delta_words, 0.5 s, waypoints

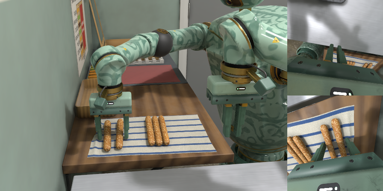R -95 430 739, 0 100 -1, -100 0 -5, 63. L 186 326 568, 0 100 0, -100 0 -6, 12. Base. Camera 448, -1 39 92, 100 2 0

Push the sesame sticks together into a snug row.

R right 0 tipaway 0 close 13 L right 0 B500500500
